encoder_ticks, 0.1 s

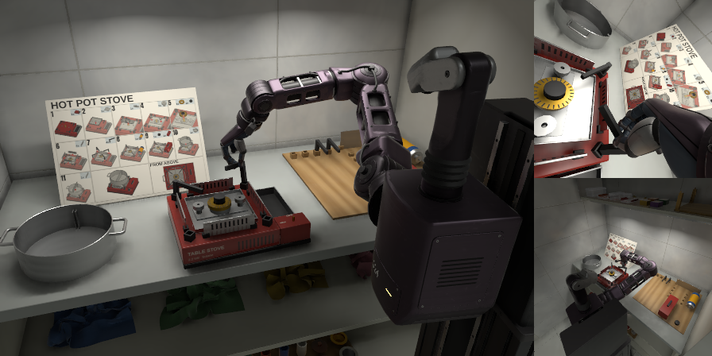R joints 35 117 -36 114 89 -64 38, 336 -479 133, -19 -1 -98, 87 -46 -16, 1, tips 12 34 104, 19 48 105, 4 47 105, -8 36 47, -19 35 43. Torso joints 538. Base. Camera 407 556 643, -13 -87 -47, -99 14 1
2446,3378,1642,3342,3065,1318,2486,1,12,34,104,19,48,105,4,47,105,-8,36,47,-19,35,43,538,0,0,2048

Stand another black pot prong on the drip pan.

2444,3384,1635,3363,3034,1327,2509,0,15,70,82,16,27,95,4,28,92,-8,36,47,-18,35,43,538,0,0,2048
